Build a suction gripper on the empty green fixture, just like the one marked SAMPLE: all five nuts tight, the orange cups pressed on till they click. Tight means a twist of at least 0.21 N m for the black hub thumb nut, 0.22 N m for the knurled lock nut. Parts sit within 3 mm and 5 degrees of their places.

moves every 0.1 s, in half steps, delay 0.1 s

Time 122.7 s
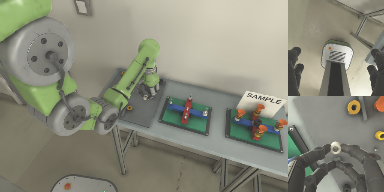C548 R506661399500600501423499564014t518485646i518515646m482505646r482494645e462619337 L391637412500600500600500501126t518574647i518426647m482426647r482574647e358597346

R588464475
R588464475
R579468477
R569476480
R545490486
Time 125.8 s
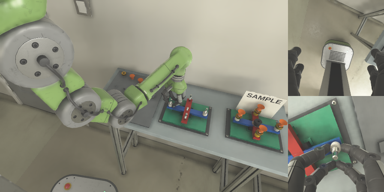C548 R533665392500600500423500564018t518483647i518517647m482507646r482492646e476615341 L391637412500600500600500501126t518574647i518426647m482426647r482574647e358597346

Rt500498500i500502500m500502500r500498500
Rt500498500i500502500m500502500r500498500
Rt500494500i500505500m500507500r500493500
Rt500493500i500507500m500514501r500487501
Rt500496500i500504500r500488501
Rt500500499
R498496498t500501500m500505500r500495500
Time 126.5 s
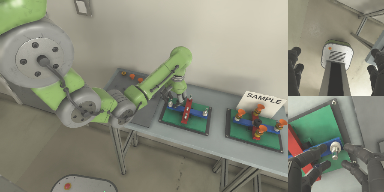C548 R533665392500600500423500564030t518476647i518523647m482520647r482480647e476616341 L391637412500600500600500501126t518574647i518426647m482426647r482574647e358597346

R498484498
R498466500
R494442501500502500500
R485430503500508500500
R455448514500530500500
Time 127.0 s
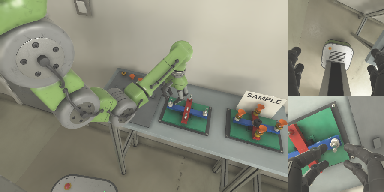C548 R532655393501600501425500566030t518477647i518523647m482523647r482477647e476613342 L391637412500600500600500501126t518574647i518426647m482426647r482574647e358597346

R423478525500552502500
R403504532498562502500
R400516535498564502500
R400524535500566502500
R403522534502566500500
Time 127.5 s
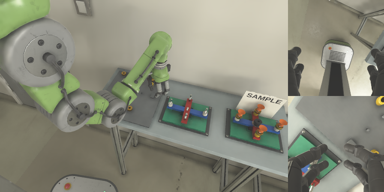C548 R512655400501600500462501593030t518477647i518523647m482523647r482477647e469616342 L391637412500600500600500501126t518574647i518426647m482426647r482574647e358597346

R403522532502566500500
R403522532500564502500
R409520531500560502500
R420518527502554500500
R442512520502540500500
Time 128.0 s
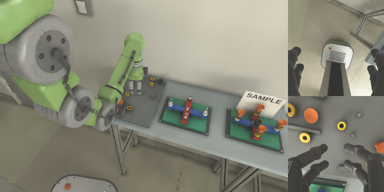C548 R488661408501600499517501598030t518477647i518523647m482523647r482477647e460621341 L391637412500600500600500501126t518574647i518426647m482426647r482574647e358597346

R461508513502526502500
R481502505502514502500
R492502499
hold
hold
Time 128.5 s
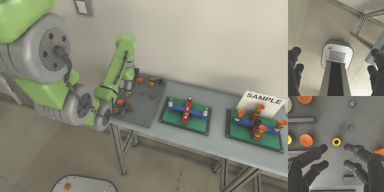C548 R481663411500600500534500594030t518477647i518523647m482523647r482477647e457622341 L391637412500600500600500501126t518574647i518426647m482426647r482574647e358597346

R502512500
R504528501
R504540501
R502540500t500503500i500497500m500497500r500503500
R500534498t500506500i500495500m500494500r500505500
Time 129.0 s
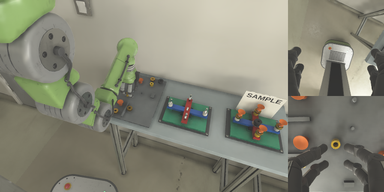C548 R482669412500600500534500594029t518477647i518523647m482523647r482477647e457622341 L391637412500600500600500501126t518574647i518426647m482426647r482574647e358597346

R501522496i500495500r500505500
Rt500506500i500494500m500494500r500505500
R498502498t500506500i500494500m500494500r500505500
Rt500503500i500499500m500494500r500505500
Rt500500499m500494500r500505500
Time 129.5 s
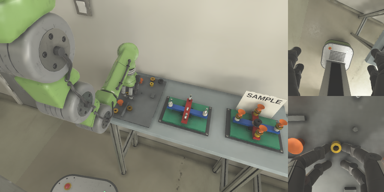C548 R482673411500600500534500594017t518484647i518517648m482515647r482484647e457623340 L391637412500600500600500501126t518574647i518426647m482426647r482574647e358597346

Rm500494500r500505500
Rm500494500r500505500
Rm500494500r500505500
Rr500505500
Rr500505500
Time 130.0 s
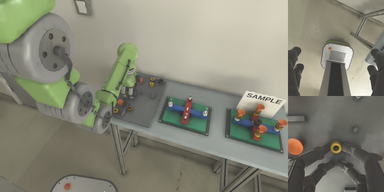C548 R482673411500600500534500594018t518483647i518518647m482506647r482491647e457623339 L391637412500600500600500501126t518574647i518426647m482426647r482574647e358597346

Rt500505498i500491497m500493496r500507497
R500496498t500510496i500484494m500485492r500513493
R500492498t500514494i500479491m500480488r500519489
R500486498r500518490
R498484500m500481490
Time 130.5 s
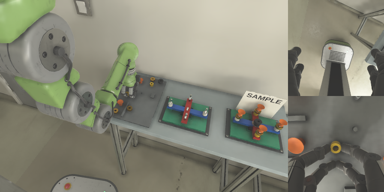C548 R482672411500600500534500594014t518485646i518515646m482504646r482494646e457623340 L391637412500600500600500501126t518574647i518426647m482426647r482574647e358597346

R498488500
hold
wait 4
R500500498
hold
hold
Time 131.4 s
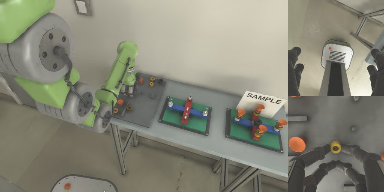C548 R482671411500600500534500594014t518485646i518515646m482504646r482494646e457623340 L391637412500600500600500501126t518574647i518426647m482426647r482574647e358597346

R500498498
hold
R501496496
R505484493
R515472486
R539468472
R565470457
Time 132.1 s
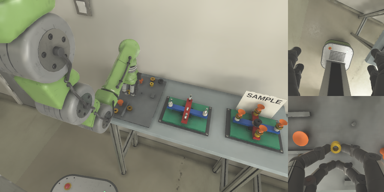C548 R486667409500600500534500594014t518485646i518515646m482504646r482494646e458623339 L391637412500600500600500501126t518574647i518426647m482426647r482574647e358597346

R581472443
R588472438
R590472437
R592472437
R590470437
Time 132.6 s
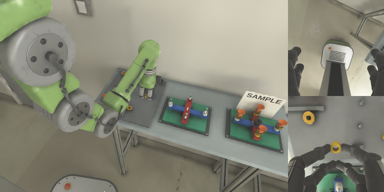C548 R506660395500600501534499594014t518485646i518515646m482504646r482494646e462622336 L391637412500600500600500501126t518574647i518426647m482426647r482574647e358597346

R590472437
R590472437
R590472437
R590470437t500511496i500484494m500484492r500515493
R590472439t500512495i500482492m500482490r500517491
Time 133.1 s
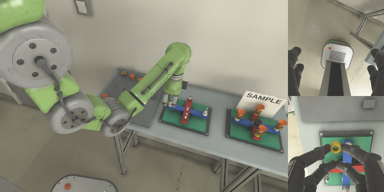C548 R530653379499600501534500594014t518485646i518515646m482504646r482494646e471618335 L391637412500600500600500501126t518574647i518426647m482426647r482574647e358597346

R585476442t500513495i500481492m500481490
R574488448
R547506464
R522520481
R503516494
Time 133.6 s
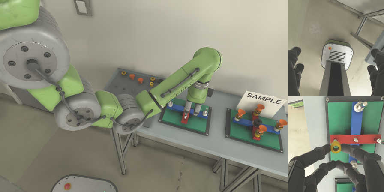C548 R549652367499600500534500594014t518485646i518515646m482504646r482494646e483614335 L391637412500600500600500501126t518574647i518426647m482426647r482574647e358597346

R498504498t500509497i500487495m500487494r500512494
Rt500505498i500492497m500492496r500507496
hold
Rt500506498r500508497
Rr500508497
hold
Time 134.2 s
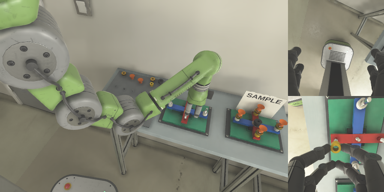C548 R549653367500600500534500594015t518484646i518516646m482504646r482493646e483615334 L391637412500600500600500501126t518574647i518426647m482426647r482574647e358597346

R496500499
R496502499
R496504497
R498506498
R498512498
R498518500
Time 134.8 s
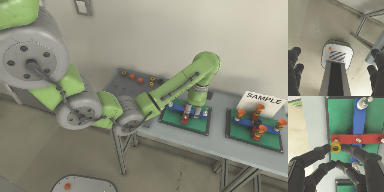C548 R549654367500600500534500594015t518484646i518516646m482504646r482493646e483615334 L391637412500600500600500501126t518574647i518426647m482426647r482574647e358597346

R498524500
R496526497
R496530497
R498528498
R498522500
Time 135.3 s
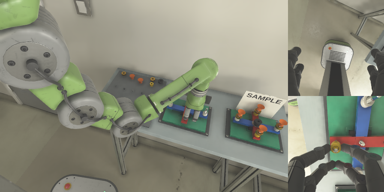C548 R549661367500600500534500594015t518484646i518516646m482504646r482493646e481617333 L391637412500600500600500501126t518574647i518426647m482426647r482574647e358597346

R496512499t500507497i500491497m500491496r500509496
R496504497
hold
R498498498
hold
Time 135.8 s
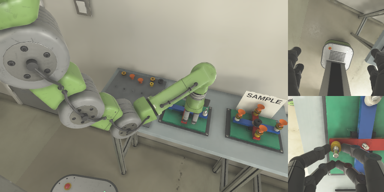C548 R549665367500600500534500594015t518485646i518516647m482504646r482493646e481617333 L391637412500600500600500501126t518574647i518426647m482426647r482574647e358597346

R498500500
R498502500
R498502498t500503499i500495499m500495498r500505498
Rt500501500i500499500m500499500r500501500
Rt500499500i500501500m500501500r500499500
Rt500498500i500501500m500502500r500498500
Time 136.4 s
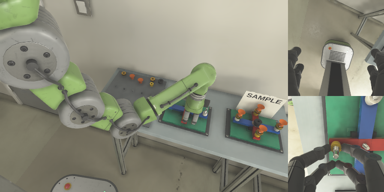C548 R549665367500600500534500594016t518484646i518517647m482505646r482492646e481618333 L391637412500600500600500501126t518574647i518426647m482426647r482574647e358597346

Rt500498499i500502499m500502499r500498499
Rt500497500i500503500m500503500r500497500
Rt500493500i500507500m500512500r500488500
Rt500494501i500505500m500515501r500488501
Rt500498500i500502499
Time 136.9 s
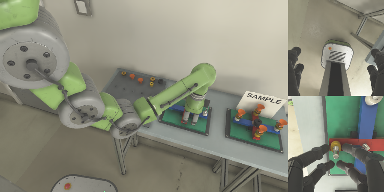C548 R549665367500600500534500594028t518478646i518522647m482512646r482485646e481618333 L391637412500600500600500501126t518574647i518426647m482426647r482574647e358597346

hold
R498490500t500501500m500503500r500497500
R498472500i500500501m500502500
R495448503500498500500i500501501r500499500
R488426510500492500500
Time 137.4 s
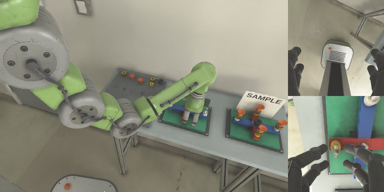C548 R549663367500600500534500594029t518477646i518522646m482522647r482477647e481617333 L391637412500600500600500501126t518574647i518426647m482426647r482574647e358597346

R474426532500478500500
R457446561500460500500
R443476581498446500500
R438502589498440502500
R435516590500438502500
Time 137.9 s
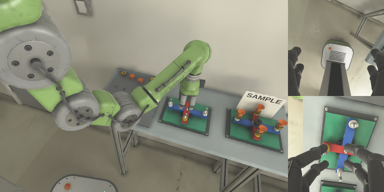C548 R541649378501600500509500600030t518477646i518523647m482523647r482477647e480613338 L391637412500600500600500501126t518574647i518426647m482426647r482574647e358597346

R435524590502438500500
R437524591502438500500
R436524588502440500500
R436524588502440500500
R436526588502440500500
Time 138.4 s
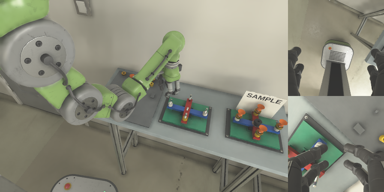C548 R525655402500600499455501589030t518477646i518523647m482523647r482477647e475614347 L391637412500600500600500501126t518574647i518426647m482426647r482574647e358597346

R438524587502442500500
R443522581502446500500
R452518567502454500500
R465512547504466501500
R479506525504480501500
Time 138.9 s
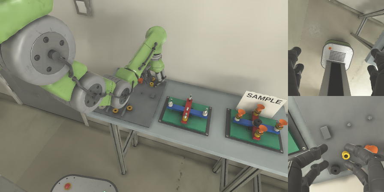C548 R510662423500600499418501557030t518477646i518523647m482523647r482477647e472611358 L391637412500600500600500501126t518574647i518426647m482426647r482574647e358597346

R492500509
hold
hold
hold
R498514500
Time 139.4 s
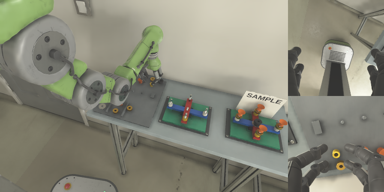C548 R508663427500600500413500550030t518477646i518523647m482523647r482477647e471610359 L391637412500600500600500501126t518574647i518426647m482426647r482574647e358597346

R498530500
R498540498
R500540498t500502500i500497500m500497500r500503500
R498532498t500505500i500494500m500494500r500505500
R498520498r500505500
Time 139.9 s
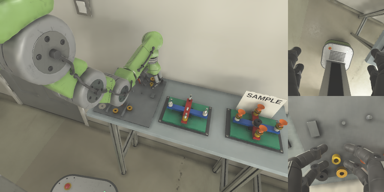C548 R508671427500600500413500550029t518478646i518523647m482523647r482477647e471611359 L391637412500600500600500501126t518574647i518426647m482426647r482574647e358597346

R498508498t500505500i500494500m500494500r500505500
Rt500505500i500494500m500494500r500505500
Ri500494500m500494500r500505500
Rt500505500i500494499m500499499r500501499
Rt500505500i500494500
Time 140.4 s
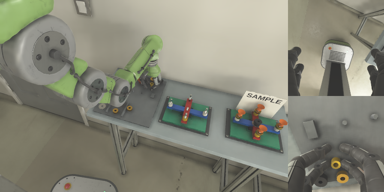C548 R508673427500600501413500550011t518486646i518513647m482516648r482483648e471612359 L391637412500600500600500501126t518574647i518426647m482426647r482574647e358597346

Ri500494500
Rt500505500i500495500r500501500
Rt500505500i500495500r500501500
Rr500501500
Rt500501499i500496498m500496499r500505499
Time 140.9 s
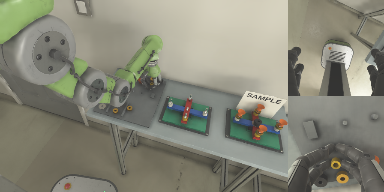C548 R508673427500600501413499550000t518493647i518507647m482516647r482482647e471612358 L391637412500600500600500501126t518574647i518426647m482426647r482574647e358597346

R498496498t500502498i500494497m500494498r500506498
R498494500i500495497
R498488500
R498484500
R498486498
